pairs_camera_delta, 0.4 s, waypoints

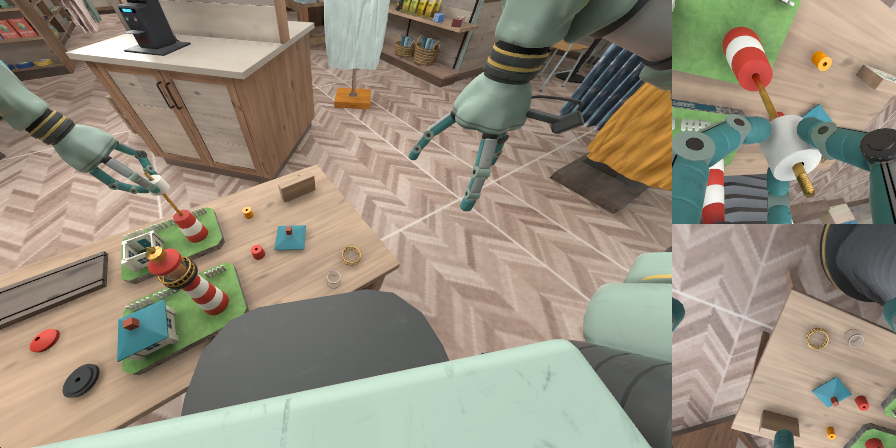R 217 -97 401, 0 62 79, -92 31 -24, 142, tips 0 -82 147, 71 41 147, -71 41 147. L -446 -98 534, 40 46 79, 7 -88 47, 31, tips 0 19 146, 16 -10 147, -25 -20 149. Base. Camera 1338, 0 -62 -79

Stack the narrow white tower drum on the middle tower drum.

R: position x=+0 y=+0 z=+0 middle middle_x=+0 middle_y=+0 middle_z=+0 | L: position x=-1 y=+46 z=+58 rotation rx=+0.2 ry=+0.0 rz=-0.1 grip=-15 thumb thumb_x=+0 thumb_y=-11 thumb_z=-4 index index_x=+0 index_y=+0 index_z=+0 middle middle_x=+11 middle_y=+13 middle_z=-5 | base forward=+0 left=+0 turn_left=+0.0
